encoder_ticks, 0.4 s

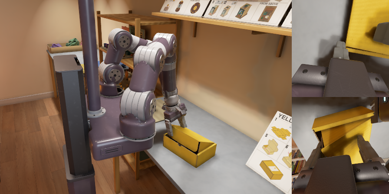R joints -45 34 34 93 -42 17 -22, 366 54 109, 20 -8 -98, 94 30 17, 82. L joints 5 19 80 59 78 26 -152, 456 126 72, 28 -40 -87, -94 -31 -16, 0. Torso joints 792. Base. Camera -185 -860 756, 35 85 -40, 93 -37 2
1536,2436,2439,3108,1570,2247,1798,82,2100,2262,2963,2721,2937,2339,316,0,792,0,0,2048

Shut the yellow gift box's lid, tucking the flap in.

1547,2499,2360,3142,1724,2252,1637,94,2100,2261,2964,2723,2937,2340,317,1,792,0,0,2048
